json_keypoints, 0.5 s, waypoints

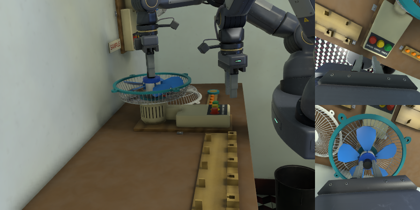R 567 18 184, 0 0 -100, -37 93 0, 26. L 312 49 121, 0 0 -100, 34 -94 0, 28. Base. Camera 311 1009 407, 23 -92 -31, -97 -21 -8
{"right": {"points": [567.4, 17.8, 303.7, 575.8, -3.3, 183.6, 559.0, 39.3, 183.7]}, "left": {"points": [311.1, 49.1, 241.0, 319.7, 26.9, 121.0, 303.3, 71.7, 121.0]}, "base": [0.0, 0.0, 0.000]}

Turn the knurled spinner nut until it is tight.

{"right": {"points": [566.8, 18.0, 303.9, 564.4, -0.5, 183.9, 568.9, 36.4, 183.9]}, "left": {"points": [310.9, 48.9, 241.0, 319.6, 26.8, 121.0, 303.2, 71.6, 121.0]}, "base": [0.0, 0.2, 0.000]}
